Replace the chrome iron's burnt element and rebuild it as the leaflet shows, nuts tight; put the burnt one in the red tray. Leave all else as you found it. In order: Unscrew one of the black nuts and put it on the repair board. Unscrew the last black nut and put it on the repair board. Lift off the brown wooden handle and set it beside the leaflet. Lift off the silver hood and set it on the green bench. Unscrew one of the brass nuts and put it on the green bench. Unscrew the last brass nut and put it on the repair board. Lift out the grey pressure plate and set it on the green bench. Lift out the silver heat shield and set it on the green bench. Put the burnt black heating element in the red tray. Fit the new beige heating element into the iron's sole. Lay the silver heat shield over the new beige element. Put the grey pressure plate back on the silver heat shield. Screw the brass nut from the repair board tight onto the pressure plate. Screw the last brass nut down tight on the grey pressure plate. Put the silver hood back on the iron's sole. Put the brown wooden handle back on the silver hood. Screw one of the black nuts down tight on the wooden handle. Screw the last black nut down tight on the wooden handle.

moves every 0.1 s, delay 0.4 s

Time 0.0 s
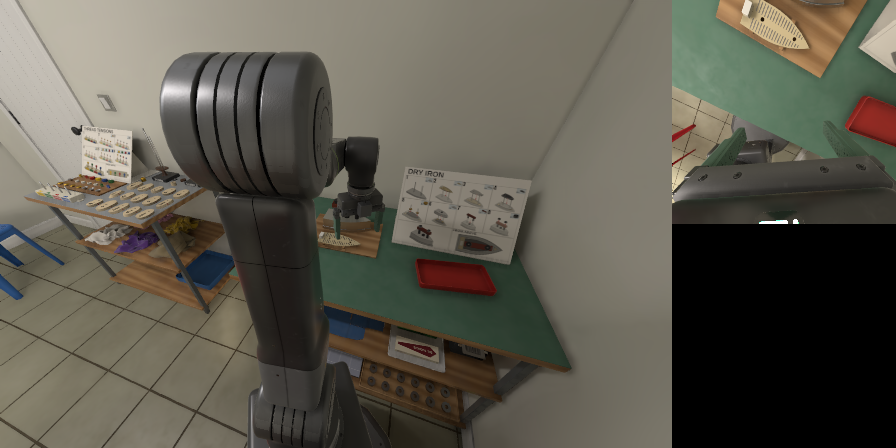C536 R517601380500600500596500529110e488510298

hold
R499500503500504500500
R498500508500511500500
R496500517500522500500
R493499526500535500500
R492500534500545500500
R491500539500550500500
R491500541500553500500
R491500540501554500500
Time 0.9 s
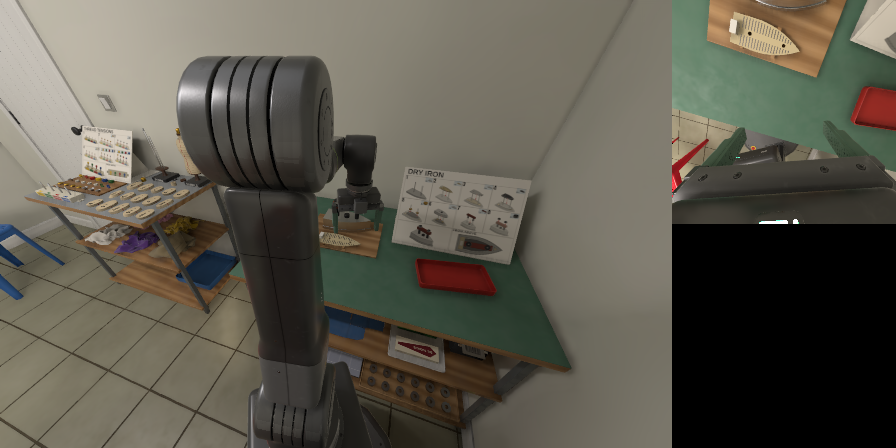C536 R518602381500600500600500505110e491511298

R491499539501554500500
R491499539501553500460
R491500540500553500460
R490500540500553500460
R491500540501553500500
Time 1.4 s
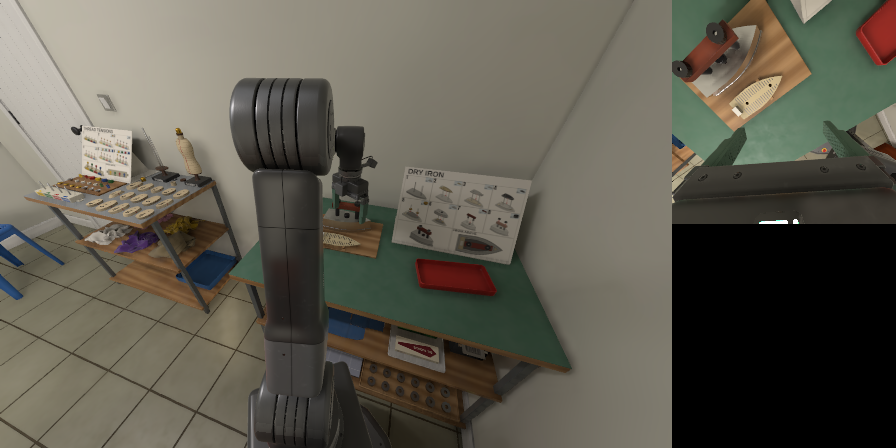C536 R511601407500600500559500420110e489514319

R491499539501554500460
R491499539501554500468
R491499540501553500500
R492501537500549500500
R493503531500543500500
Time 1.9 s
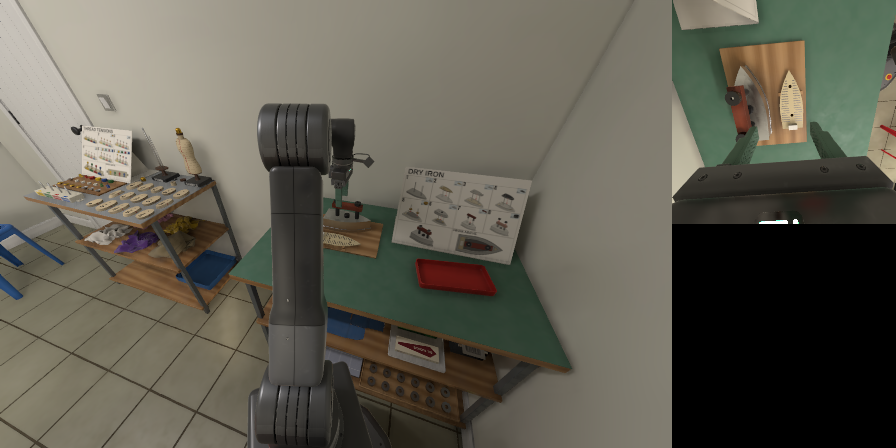C536 R506601429500600499463499407063e488523339

R495506521501531499500
R497509510501516499500
R498508503501506500500
R499504500
hold
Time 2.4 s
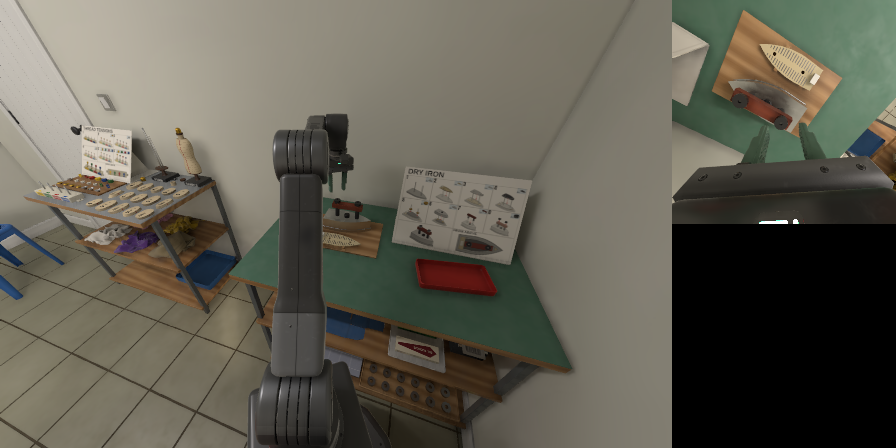C536 R502603449500600499404499472042e486536357

hold
hold
hold
hold
R499498498
hold
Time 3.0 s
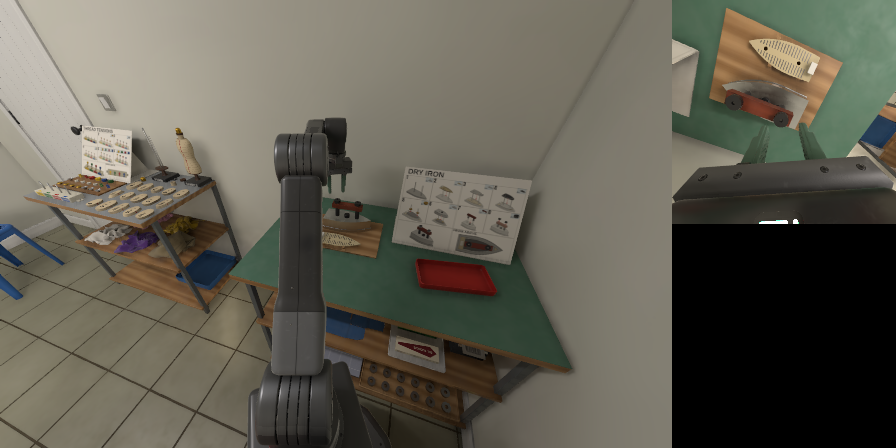C536 R501606451500600500402500481042e485539359

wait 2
R500503499
R501508499
R502514500
R503518500
R502517500
R500514499
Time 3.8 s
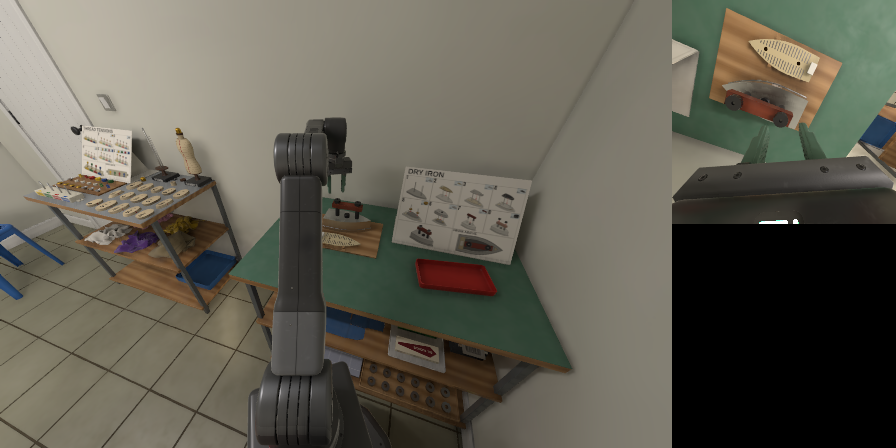C536 R501606450500600500402500481042e485539359

R500511499
R500508499
R500504499
hold
hold
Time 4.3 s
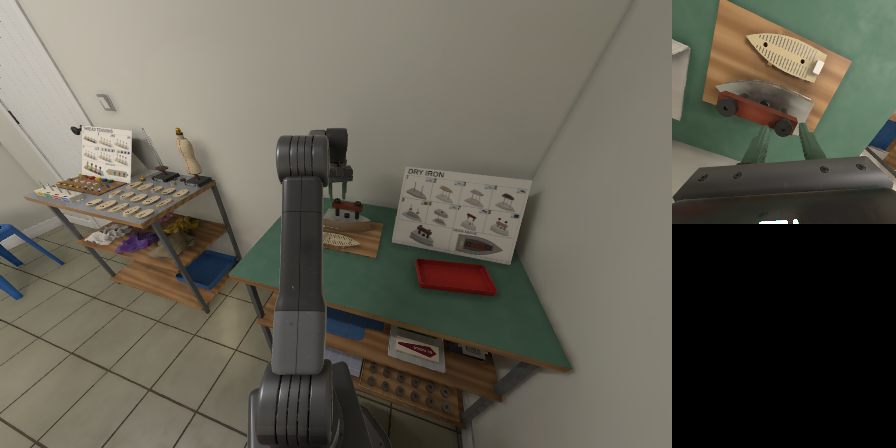C536 R502615451500600500402500481042e486540361

R499499499500500500460
R499499499500500500460
R499499499500500500460
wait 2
R499499499500500500475
hold
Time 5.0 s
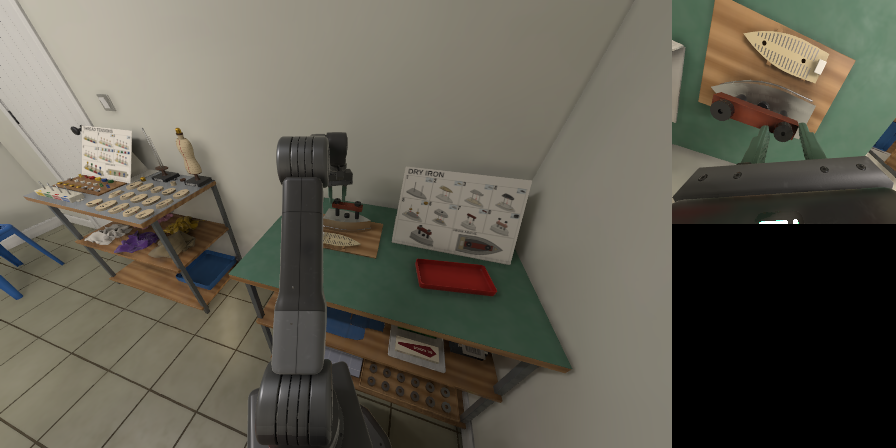C536 R502617451500600500402500481042e486541361

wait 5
R499499499500486500500
R499499499500471500500
R499499499500458500500
R499499499500450500500
R499499499500446500500
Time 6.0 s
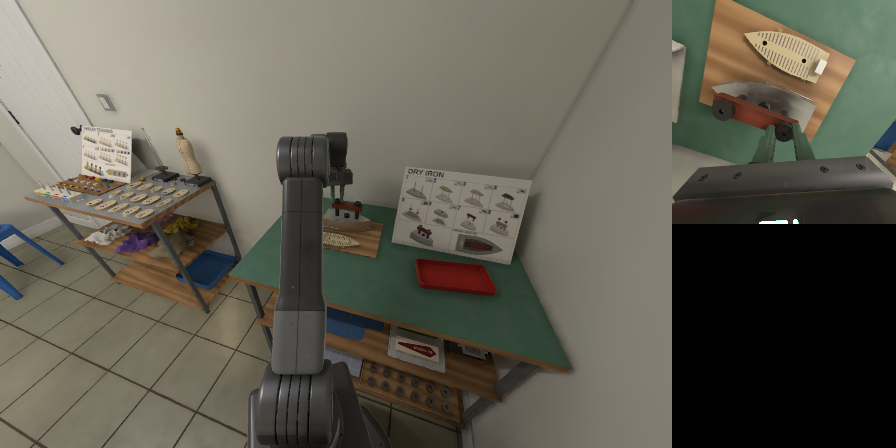C536 R502617451500600500402500481024e486541361

R499499499500446500500
R499499499500446500500
R499499499500445500500
R499499499500445500500
R499499499499446500500
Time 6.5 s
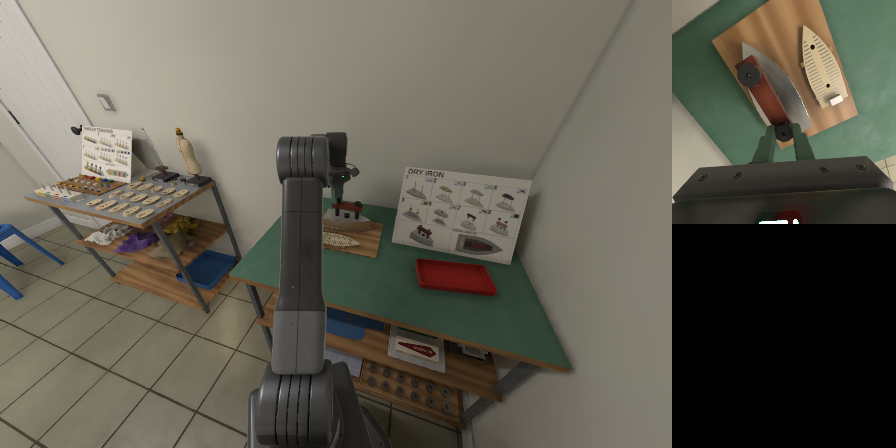C536 R502617451501600500445500416023e486541361

R499499499499446500500
R499499499500445500500
R499499499500445500500
R499499499500446500500
R499499499500446500500
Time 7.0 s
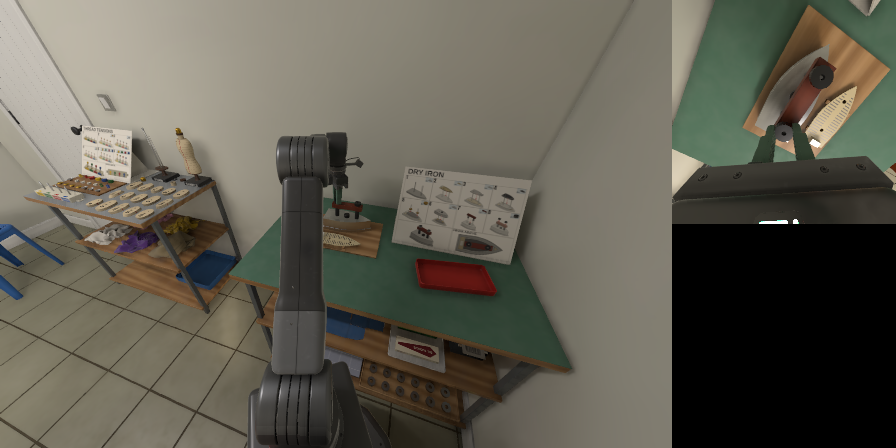C536 R502617451500600500544500410023e486541361

R499499499500445500500
R499499499500445500500
R499499499500445500500
R499499499500446500500
R499499499500446500500
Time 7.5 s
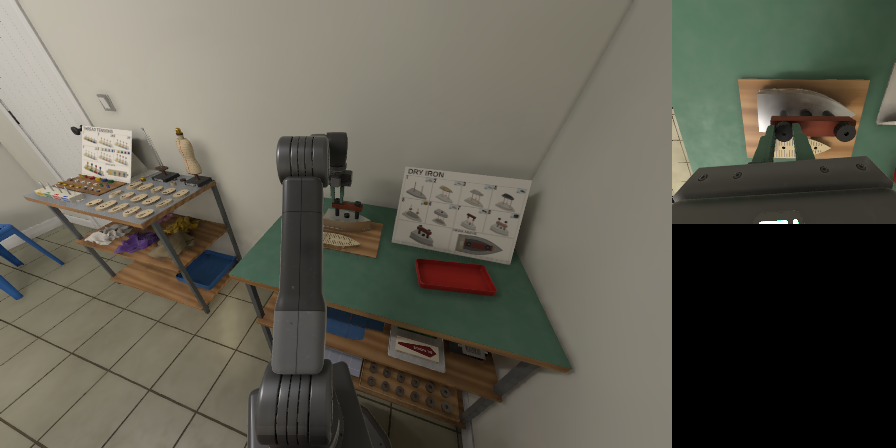C536 R502617451500600500600500492023e486540361

R499499499500445500500
R499499499500445500500
R499499499500446500500
R499499499499446500500
R499499499499445500500
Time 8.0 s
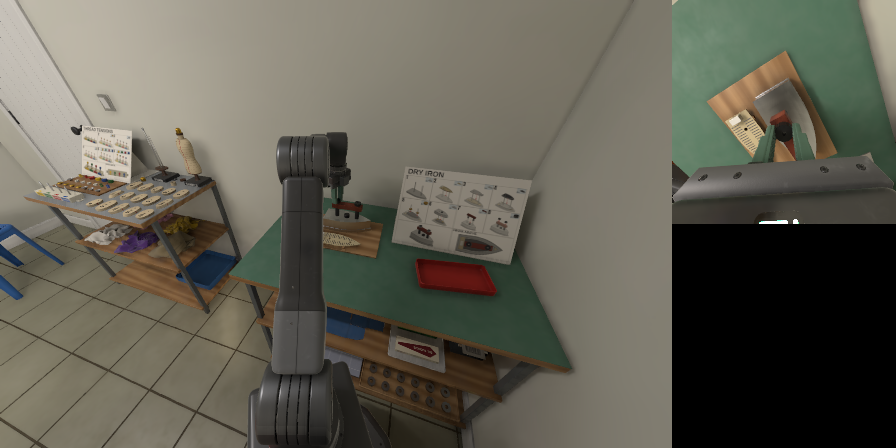C536 R502617451500600500557500582023e486540361

R499499499500445500500
R499499499500445500500
R499499499500447500500
R499499498500455500500
R499499498500465500511
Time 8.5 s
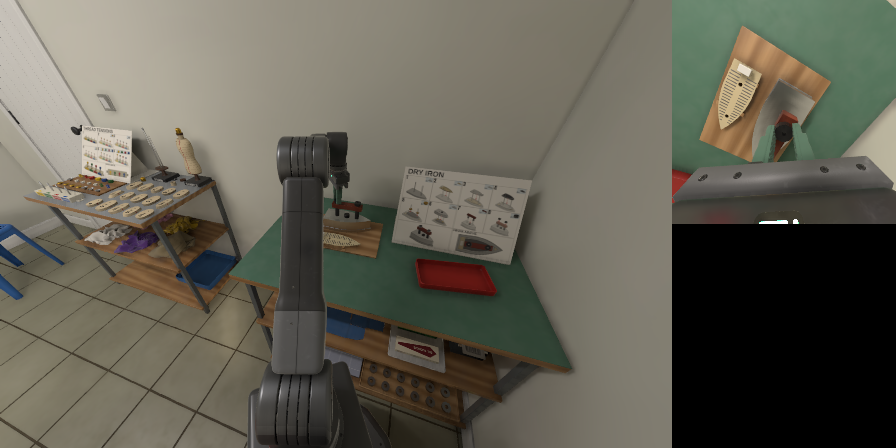C536 R502617451500600500458500591023e486541361

R499499498500481500500
R499499498500494500500
hold
R500499499500503500500
R500499499500514500500
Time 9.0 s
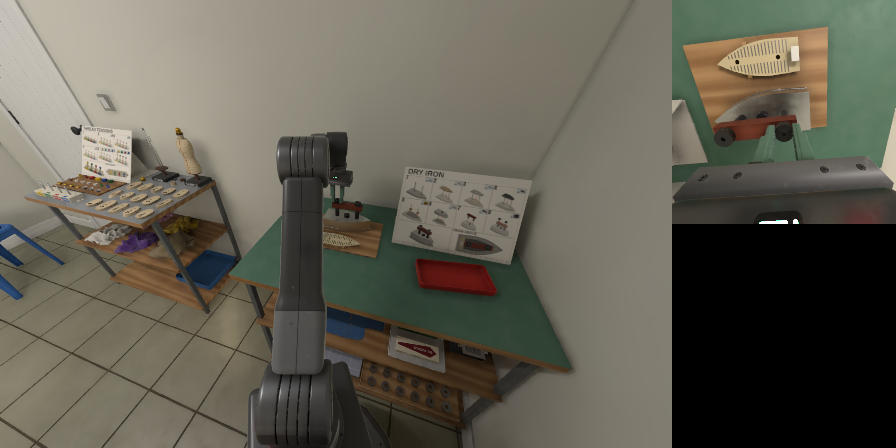C536 R502617451500600500403500524023e486541361

R500499499500528500500
R499499499500542500500
R499499499500551500500
R500499499500554500500
R500499499500555500500
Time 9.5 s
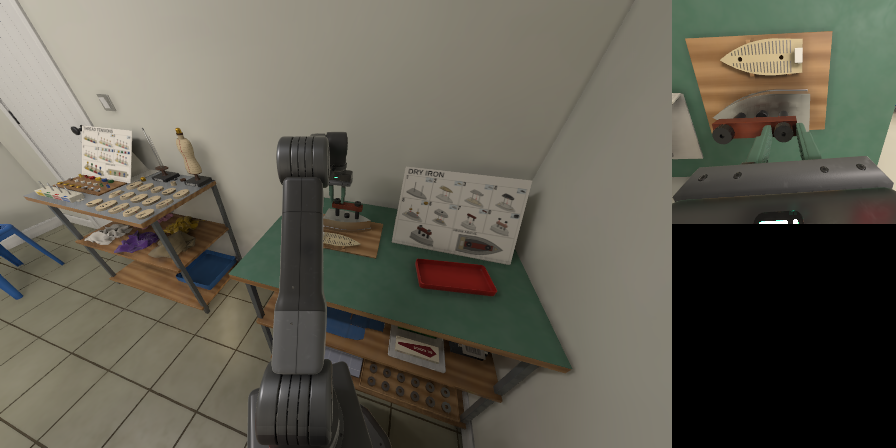C536 R502617451500600500404500528034e486541361

R500499499500555500500
R499499499500555499500
R500499499500555499500
R499499499500555500500
R500499499500555500500
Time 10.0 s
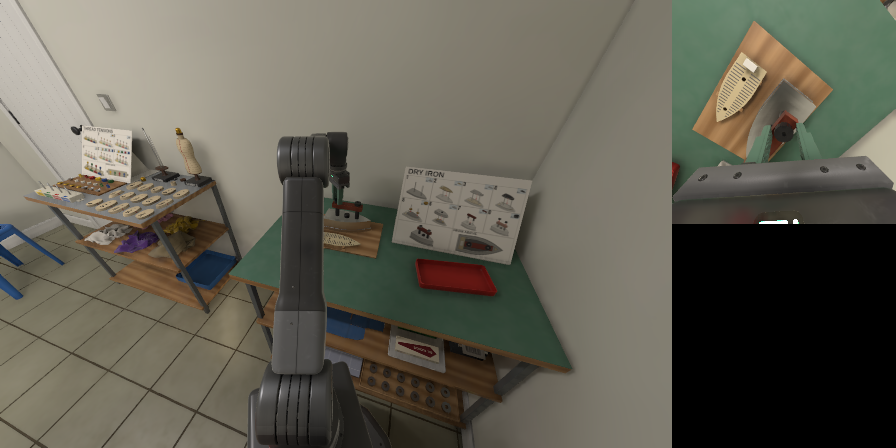C536 R502617451499600500465500594034e486541361

R500499499500555500500
R499500499500556500500
R499499499500556500500
R500499499500555500500
R500499498500555500500
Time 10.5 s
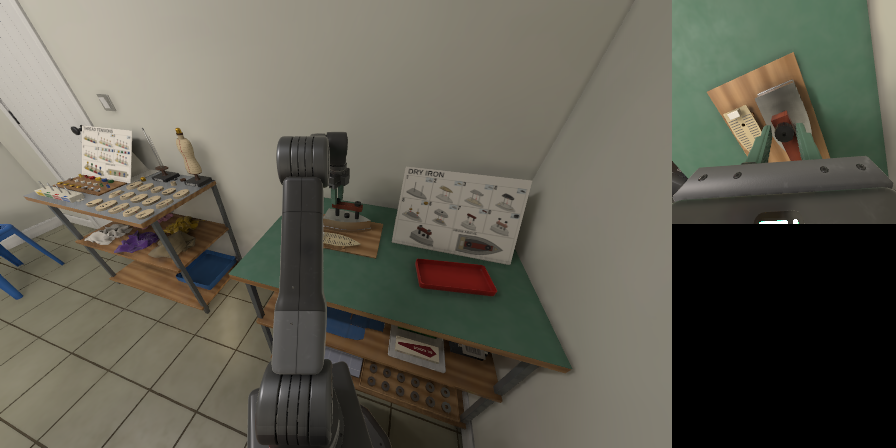C536 R502617451500600500564500577034e486541361

R500499498500555500500
R499499499500555500500
R499499499500555500500
R499499499500555500500
R500499499500555500500
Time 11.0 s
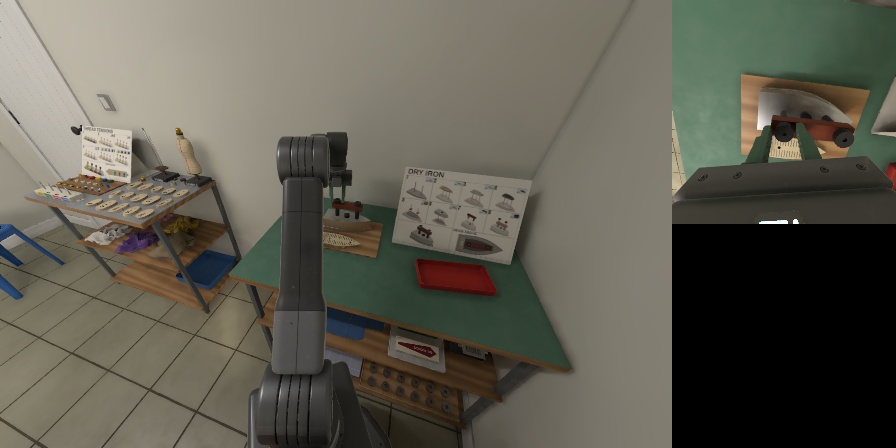C536 R502617451500600500598500483034e486541361

R500499499500554500500
R500499499500546499500
R499499499500535499466
R499499499501520500500
hold
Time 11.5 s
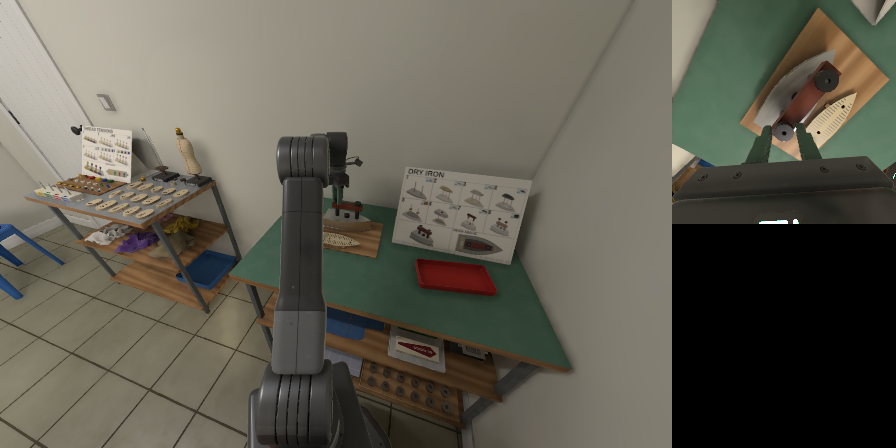C536 R502617451500600500534500406034e486541361

hold
hold
hold
hold
hold
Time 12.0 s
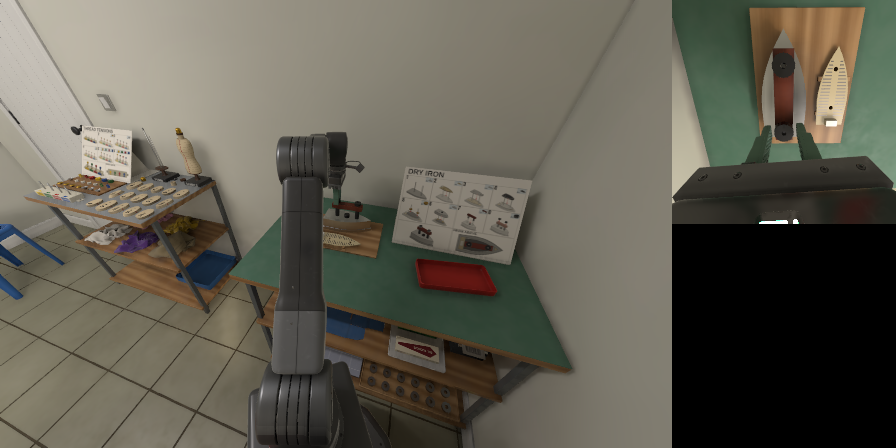C536 R502617451500600500481500402034e486541361

R500500499500486500500
R500500499500470500500
R500499499500458500500
R500499499500450500500
R499499499500446500500
R499499499500445500500
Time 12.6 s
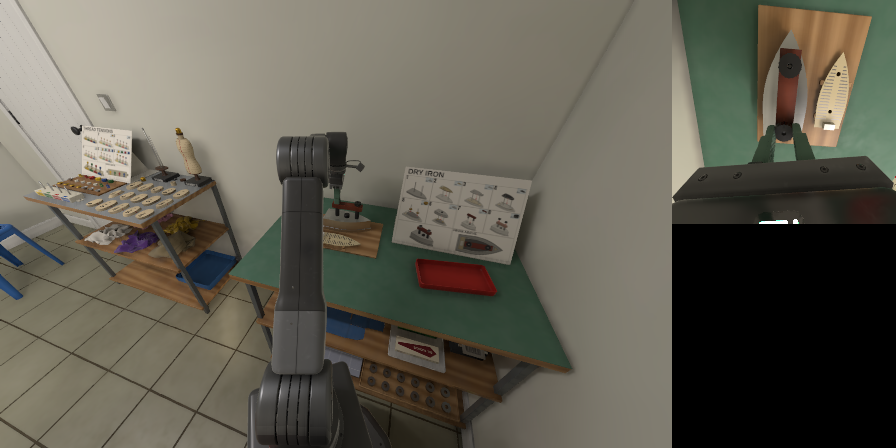C536 R502617451500600500496500400023e486541361

R499499499500444500500
R499499499500444500500
R499499499500445500500
R499499499500445500500
R499499499500445501500
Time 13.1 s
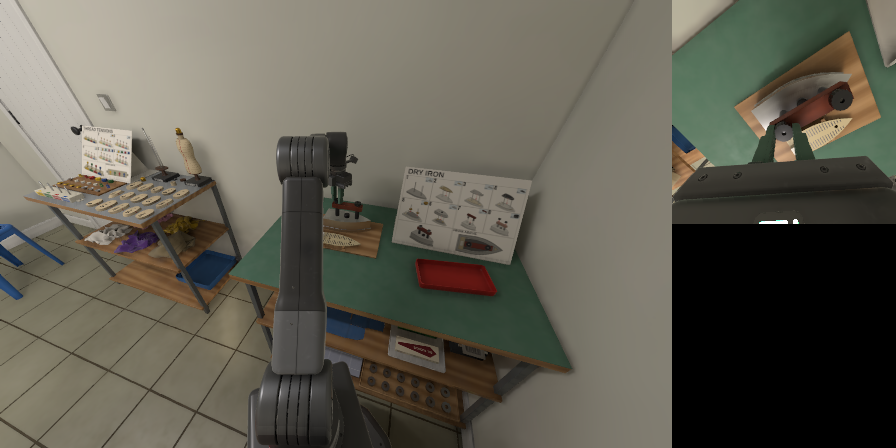C536 R502617451500600500580500440023e486541361

R499499499500445501500
R499499499500445500500
R499499499500444500500
R499499499500444500500
R499499499500445500500
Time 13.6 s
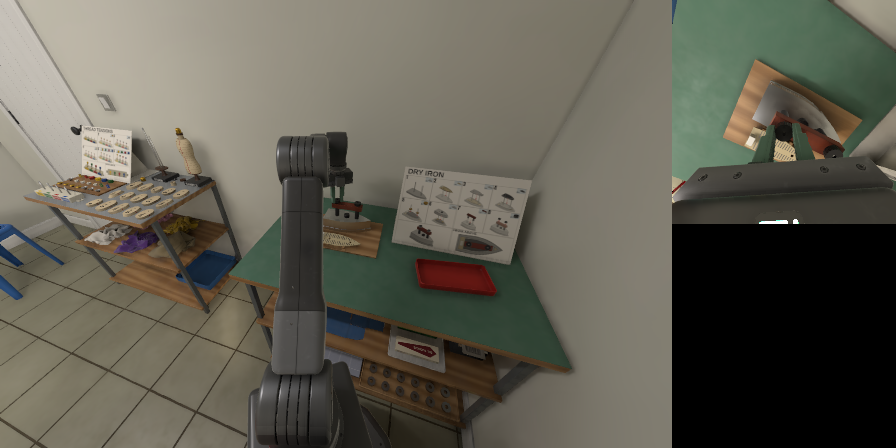C536 R502617451500600500592500540023e486540361

R499499499500445500500
R499499499500445500500
R499499499499445500500
R499499499499445500500
R499499498500445500500
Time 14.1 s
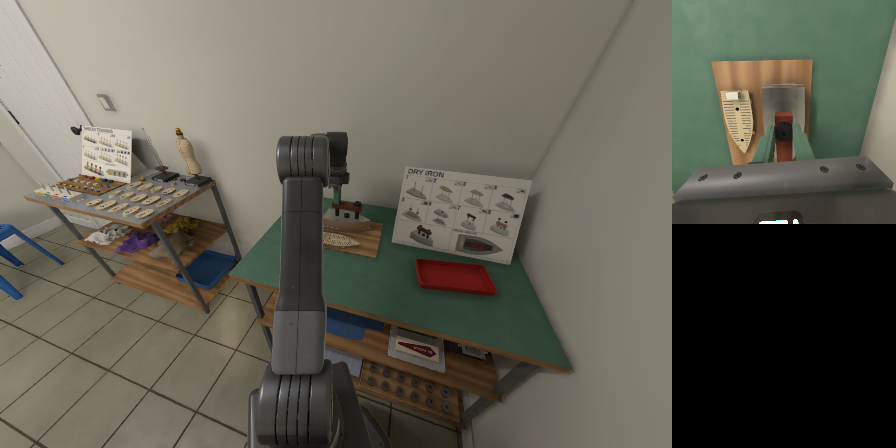C536 R502617451500600500511500599023e486540361

R499499498500446500500
R499499498500454500500
R499500498500465500511
R499500498500480500500
hold
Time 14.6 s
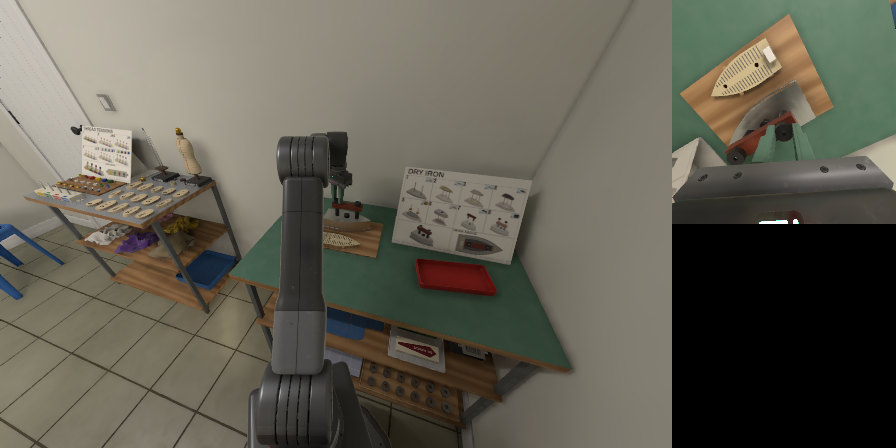C536 R502617451500600500419500559023e486541361

hold
R500498499500502500500
R500498499500514500500
R500499499500528500500
R499499499500542500500
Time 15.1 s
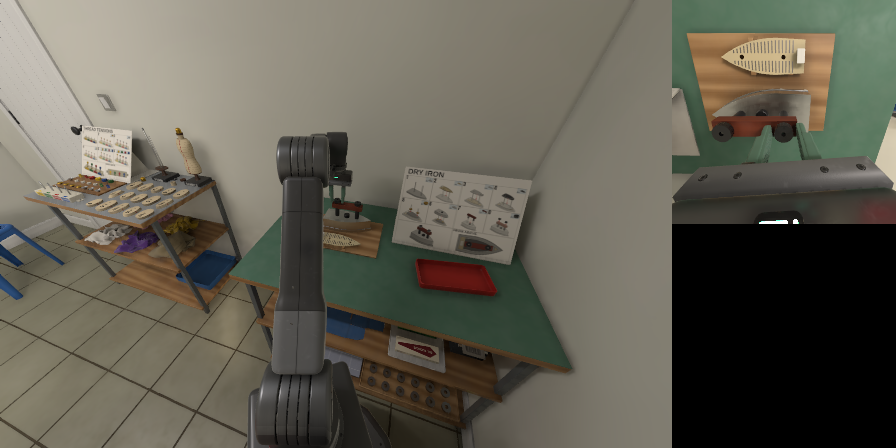C536 R502617451500600500402500519034e486541361

R499499499500551500500
R500499499500554500500
R500499499500555500500
R500499499500555499500
R499499499500555499500
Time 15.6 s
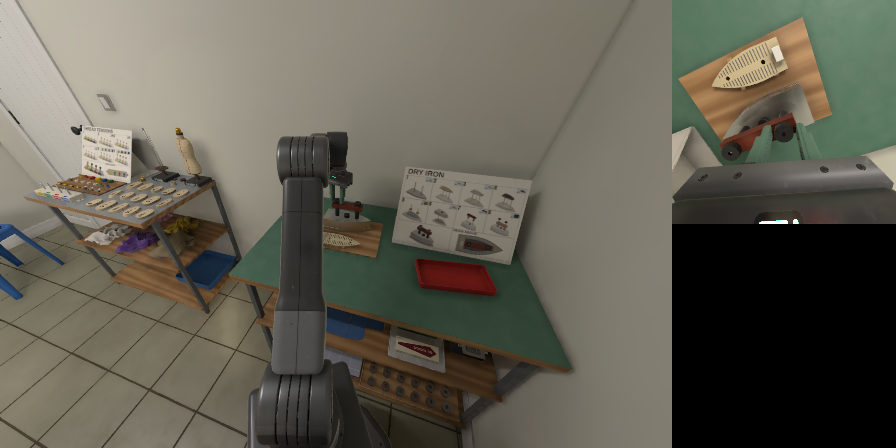C536 R502617451499600500423500564034e486541361

R499499499500555500500
R500499499500556500500
R500499499500556500500
R499500499500555500500
R499499499500555500500
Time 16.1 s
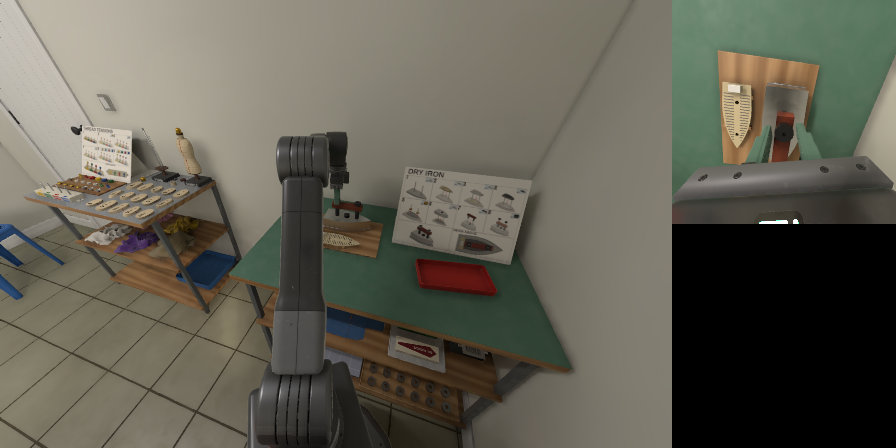C536 R502617451500600500516500599034e486540361

R500499499500555500500
R500499499500555500500
R500499498500555500500
R499499498500555500500
R499499499501555500500
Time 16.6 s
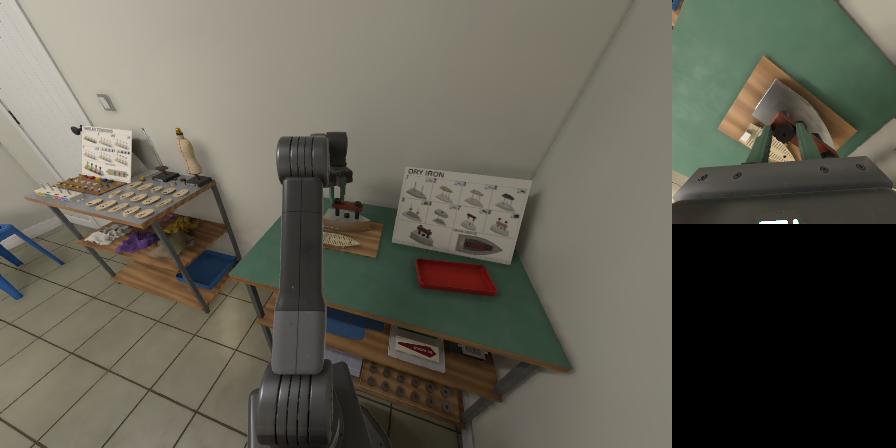C536 R502617451500600500594500534034e486541361

R499499499500555500500
R500499499500555500500
R500500499500555500500
R500499499500554500500
R500499499500546500500
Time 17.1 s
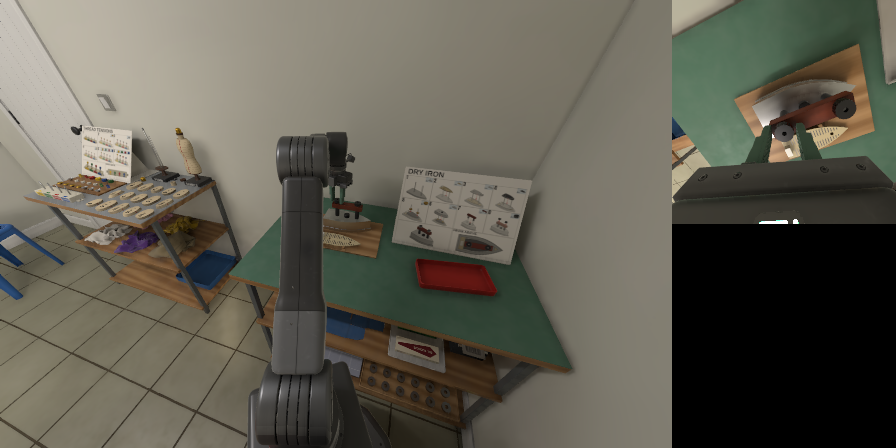C536 R502617451500600500577500436034e486540361

R499499499500535500466
R499499499500520500500
hold
hold
hold
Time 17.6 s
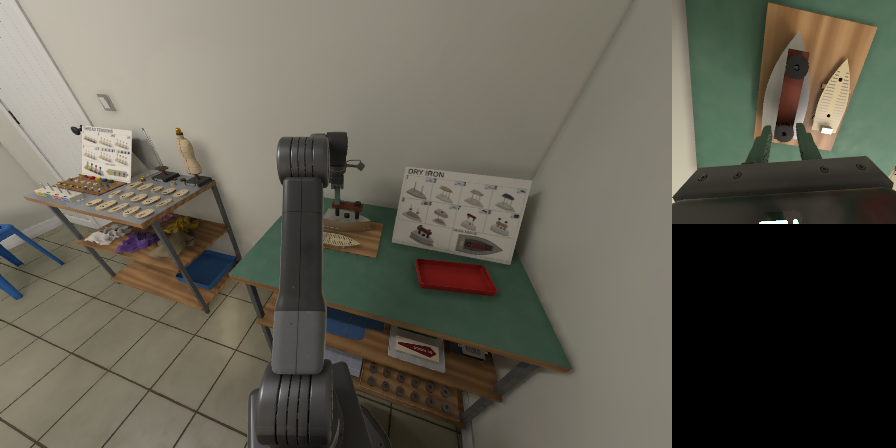C536 R502617451500600500492500400034e486541361

hold
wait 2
R500498499501486500500
R500498499501471500500
R500498499501458500500
R500498499501449500500
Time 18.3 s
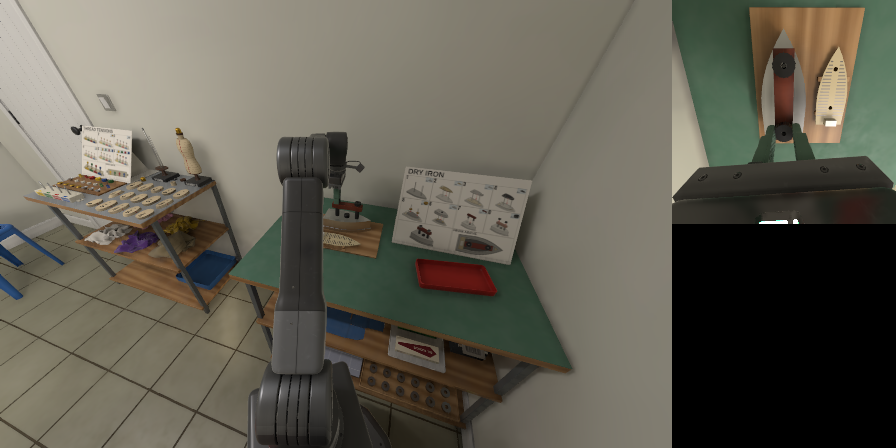C536 R502617451500600499481499402023e486541361

R500498499501446500500
R500498499501445500500
R499498499500445500500
R499498499500445500500
R499498499500444501500
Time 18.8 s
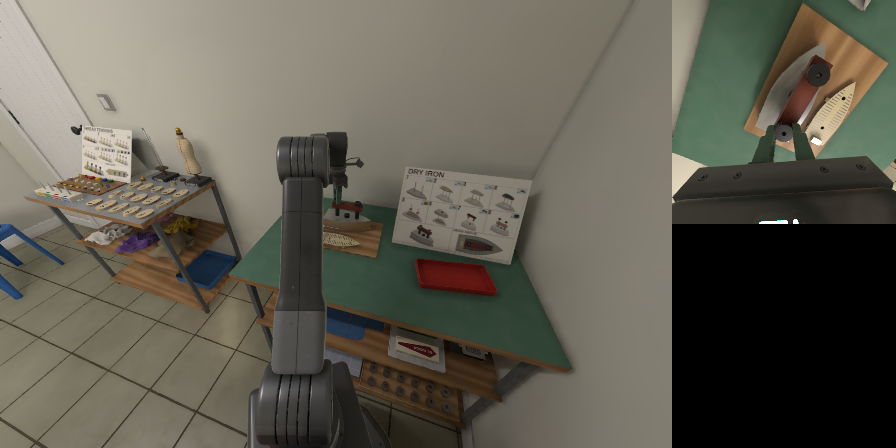C536 R502617451500600500540500408023e486541361

R499498499500444501500
R499498499500445501500
R499498499500445500500
R499498499500445500500
R499498499500445501500
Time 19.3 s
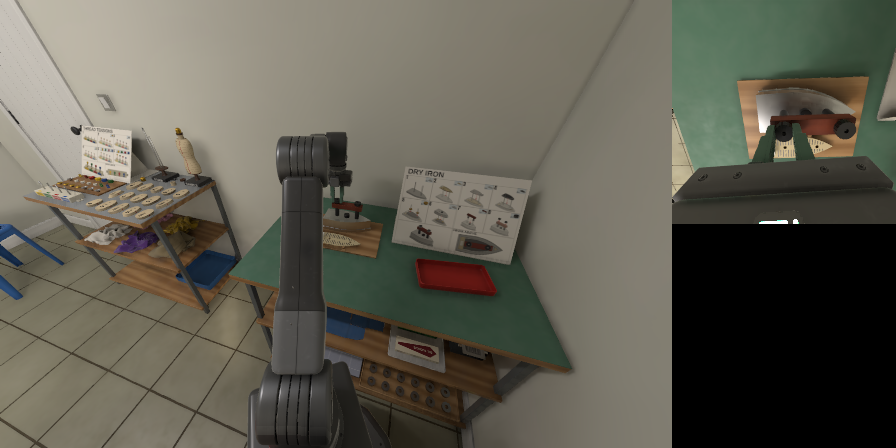C536 R502617451500600500599500489023e486540361

R499498499500445501500
R499498499500444500500
R499498499500444500500
R499498499500445500500
R499498499500445500500
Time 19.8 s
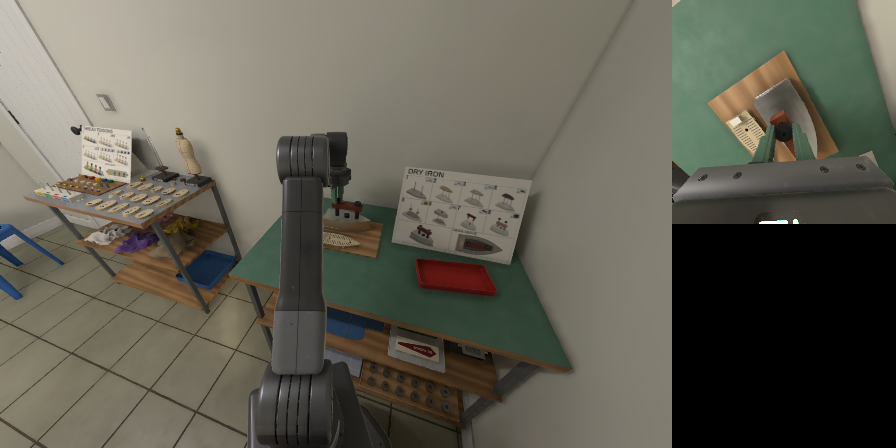C536 R502617451500600500559500581023e486540361

R499498499500445500500
R499498498500445500500
R499498498500446500500
R499498498500454500500
R499498498500465500511
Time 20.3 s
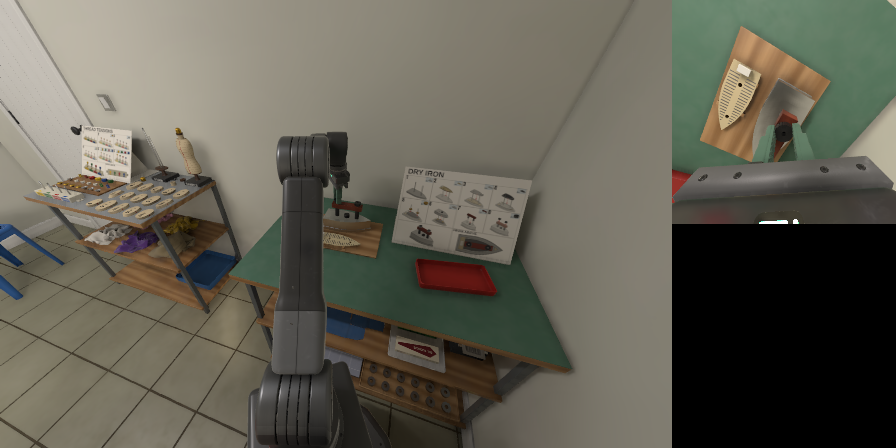C536 R502617451500600500459500591023e486541361

R499498498500480500500
hold
hold
R499499499499503500500
R500500499499514500500
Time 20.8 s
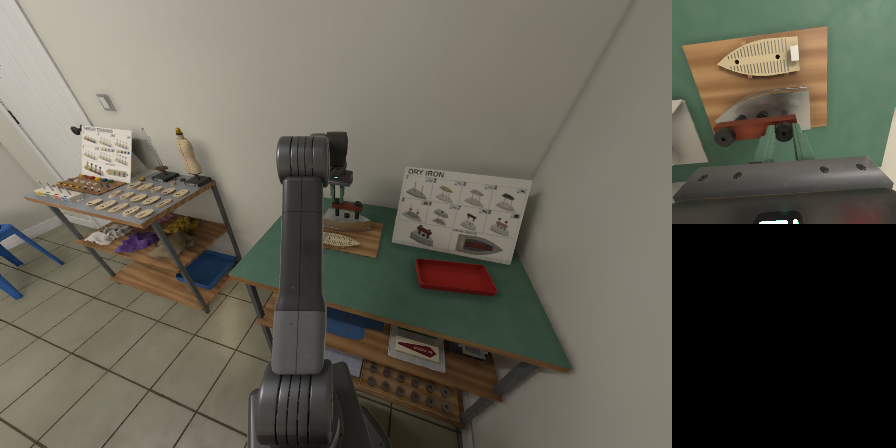C536 R502617451500600500403500525023e486540361

R500500499500528500500
R500499499501542500500
R499499499500552500500
R499499499500556500500
R500499499500556500500
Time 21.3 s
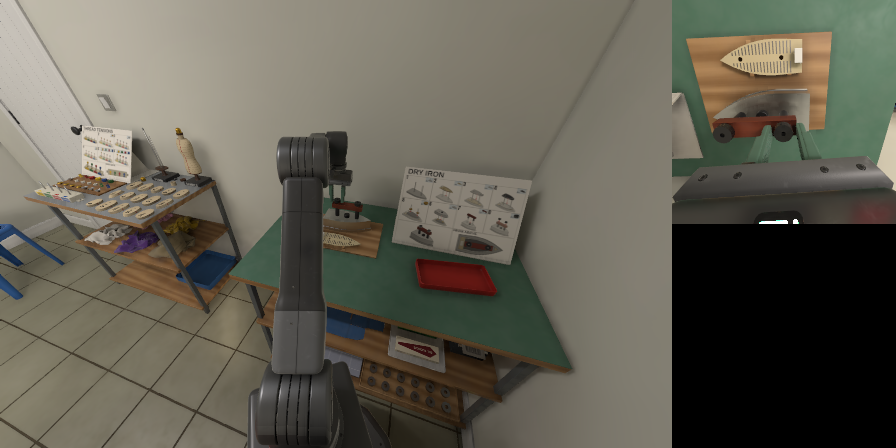C536 R502617451500600499404500528034e486541361

R500499499500556500500
R500499499500556500500
R499499499500556499500
R499499498500556499500
R499499499500556500500
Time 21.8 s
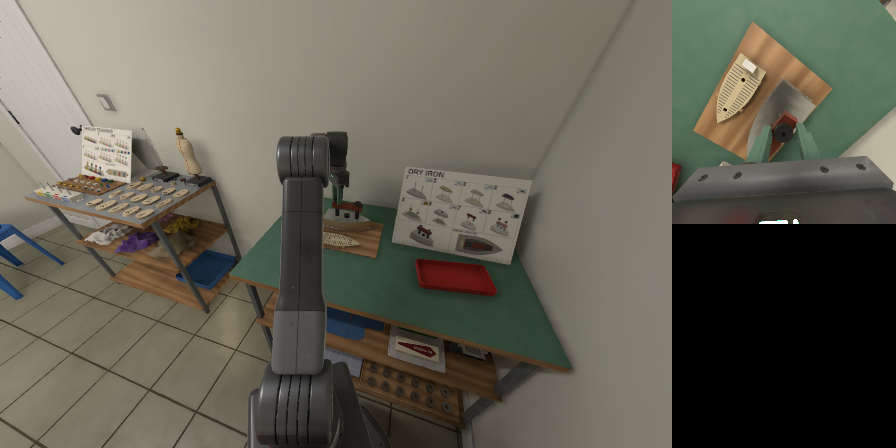C536 R502617451499600500466500594034e486541361

R500499499500556500500
R500500499500556500500
R500499499500556500500
R500499499500556500500
R499499499500556500500
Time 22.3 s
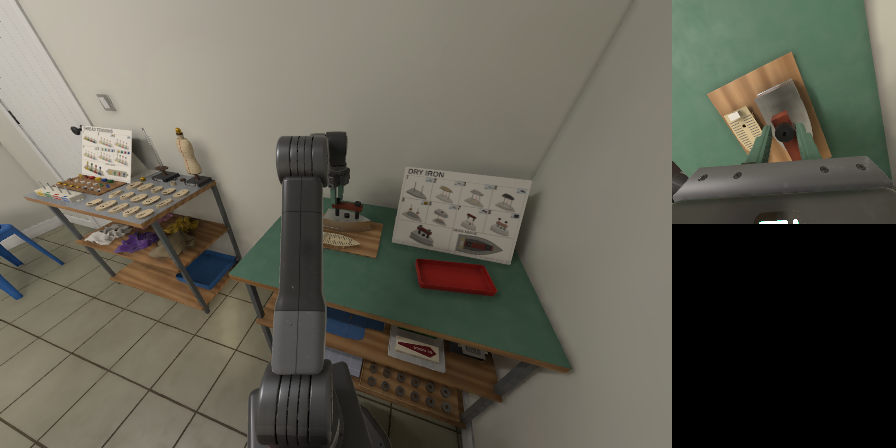C536 R502617451500600500566500575034e486540361

R499499498500556500500
R499499498501554500500
R500499499501546500500
R500499499500536500466
R500499499500520500500
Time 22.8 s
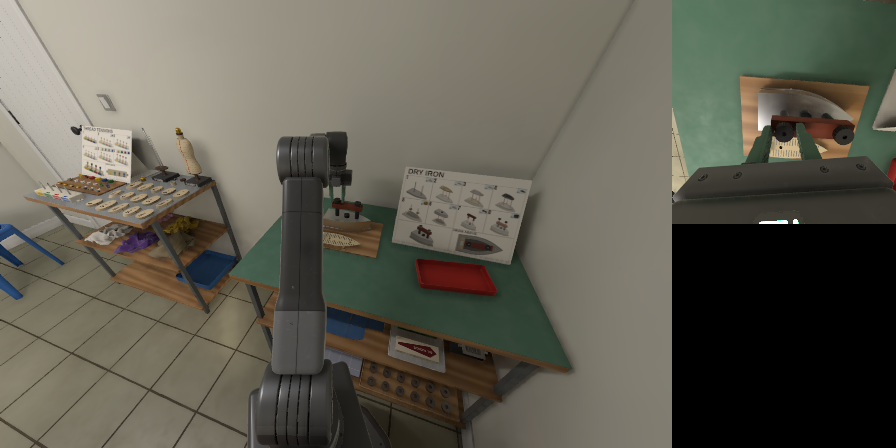C536 R502617451500600500598500478034e486541361

R499499499500506500500
hold
R500499499500500500500
hold
hold
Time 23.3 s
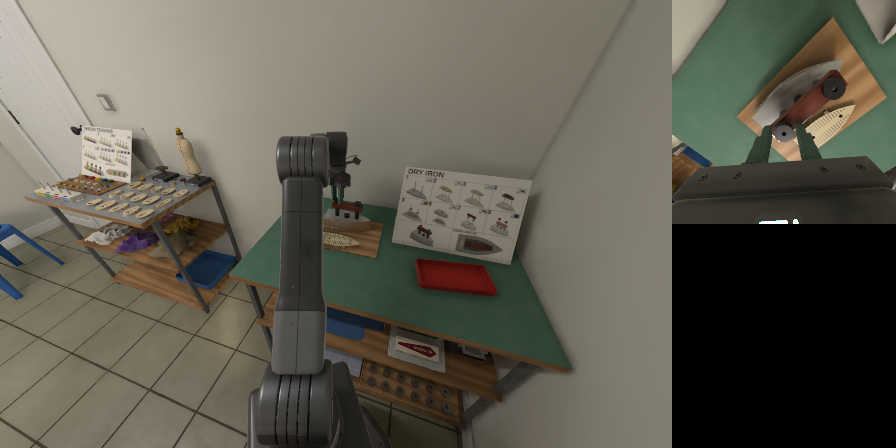C536 R502617451500600500557500418034e486540361

hold
R499499499500486500500
R499499499500470500500
R499499499500457500500
R499499499500448500500
R499499499500445500500
R499499499500444500500
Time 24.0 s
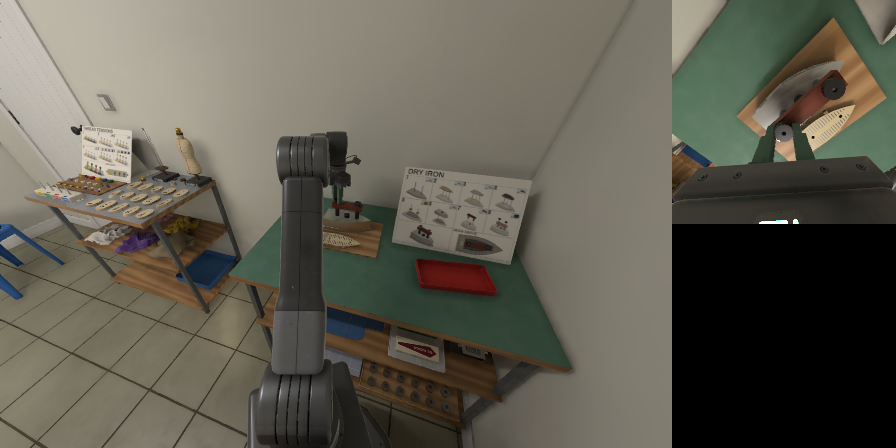C536 R502617451500600500563500422023e486541361

R499499499500444500500
R499499499500444500500
R499499499500444500500
R499499499500444500500
R499499499500444500500
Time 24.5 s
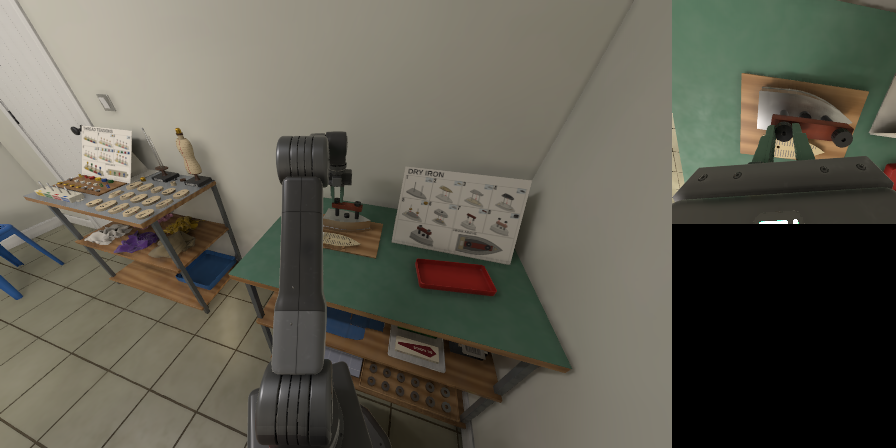C536 R502617451500600500600500506023e486540361

R499499499500444500500
R499499499500444500500
R499499499500444500500
R499499499500444500500
R499499499500444500500
